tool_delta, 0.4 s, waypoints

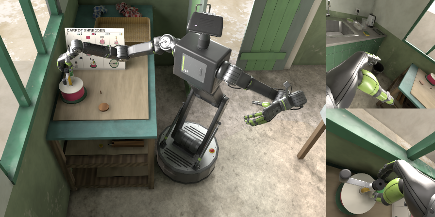R -574 1331 1426, 1 100 -1, -97 1 22, 41, tips 14 19 125, 24 75 126, 6 74 125, -10 41 59, -21 40 53. L 460 1119 940, -75 50 43, 49 -1 87, 96, tips 15 12 123, 21 -106 124, 4 -106 125, -13 -107 122, -28 -104 102. Base. Camera 1575, 2 77 64, 100 -3 0

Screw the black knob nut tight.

R499501499500500409499t501501500i500499500m500501500r500499505l500500505 L501501500500500500500 B500500500
